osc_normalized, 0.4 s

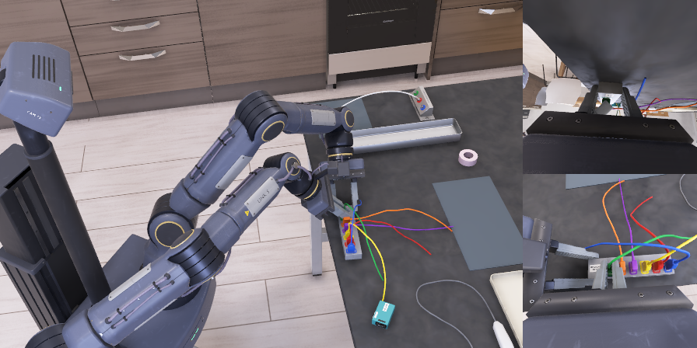R 395 451 42, 57 34 -75, 52 -85 0, 8. L 381 486 20, 39 -64 -67, 86 51 0, 40. Camera 790 -529 1204, -39 61 -69, 88 48 -7

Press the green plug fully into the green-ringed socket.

[0.003, 0.003, -0.050, -0.018, 0.030, 0.000, 0.99, -0.002, -0.002, 0.002, 0.000, 0.000, 0.000, 0.46]
